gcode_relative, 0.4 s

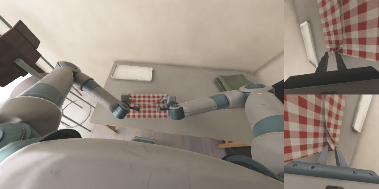R 514 -126 33, 70 8 -71, 71 9 70, 28. L 482 170 33, 70 8 -71, -70 -8 -71, 28. Base. Head 8 58. Camera 123 10 696, 52 7 -85, 14 -99 0

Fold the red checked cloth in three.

T1 G91 G1 X-32.7 Y-3.7 Z3.2 A-0.8 B6.2 C0.0 S28.3
T2 G91 G1 X-33.8 Y-5.8 Z2.8 A-1.0 B6.5 C-0.1 S28.3
